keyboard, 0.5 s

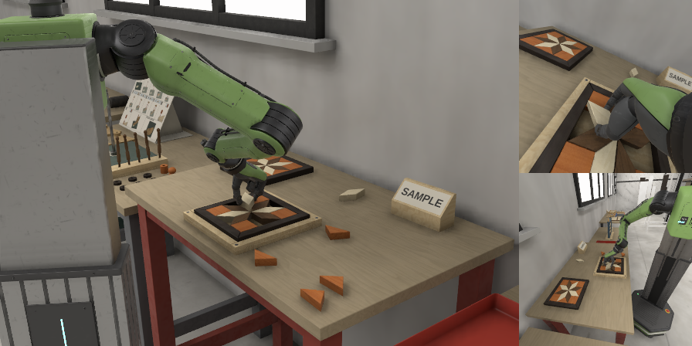R -56 632 1528, -12 98 18, 84 1 54, 19, tips 17 24 124, 15 70 125, 6 45 63, -10 43 56. Base. Camera 683, -1 34 94, 100 4 0

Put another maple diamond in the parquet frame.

> r13 x15
